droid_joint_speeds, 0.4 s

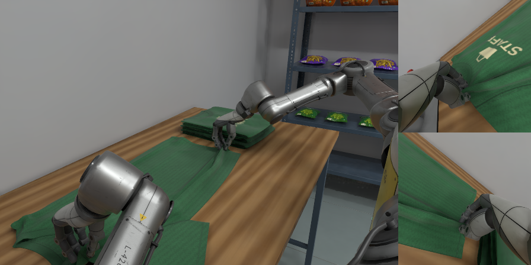R joints 69 87 -76 127 53 -57 71, 616 -341 32, 2 0 -100, 100 0 2, 2, tips 18 44 133, 25 62 135, 6 63 135, -11 59 132. L joints 49 68 -45 130 49 -83 68, 612 266 33, 2 0 -100, -100 0 -2, 2, tips 17 -43 133, 24 -61 135, 7 -62 135, -11 -58 132. Torso joints 523. Base. Camera 164 565 475, 49 -80 -36, -85 -52 0

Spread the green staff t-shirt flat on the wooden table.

[0.15, -0.04, 0.06, -0.12, 0.27, -0.10, -0.18, 1.00, 0.000, 0.000, 0.000, 0.000, 0.000, 0.000, 0.000, 0.000, 0.000, 0.000, 0.000, 0.000, 0.16, -0.02, 0.05, -0.12, 0.18, -0.06, -0.09, 1.00, 0.001, -0.003, 0.001, 0.000, 0.000, 0.000, 0.000, 0.000, 0.000, 0.000, 0.000, 0.000, 0.001, 0.000, 0.000, 0.000]
